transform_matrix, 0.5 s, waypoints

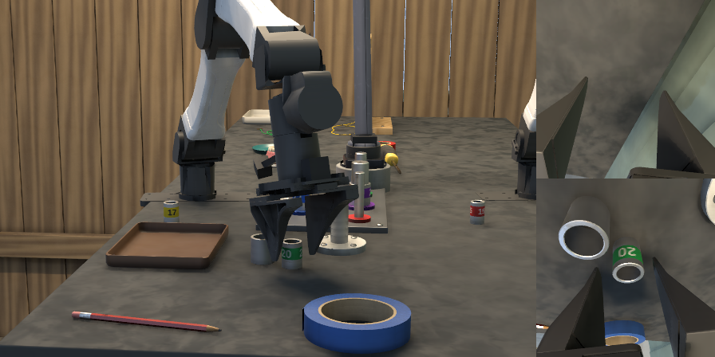R 493 -139 27, 21 13 -97, -50 87 0, 54. L 397 296 112, -1 -1 -100, -3 100 -1, 75. Camera 1617 -162 349, -98 -1 -20, -1 100 0
right matrix: -0.842 -0.496 0.213 0.493 -0.479 0.868 0.127 -0.139 -0.248 0.005 -0.969 0.027; gripper: 0.054
left matrix: -0.999 -0.030 -0.010 0.397 -0.030 1.000 -0.008 0.296 0.010 -0.008 -1.000 0.112; gripper: 0.075

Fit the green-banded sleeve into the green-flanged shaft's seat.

right matrix: -0.842 -0.496 0.211 0.484 -0.481 0.868 0.119 -0.140 -0.242 -0.002 -0.970 0.025; gripper: 0.016
left matrix: -1.000 -0.030 -0.010 0.397 -0.030 1.000 -0.008 0.296 0.011 -0.008 -1.000 0.112
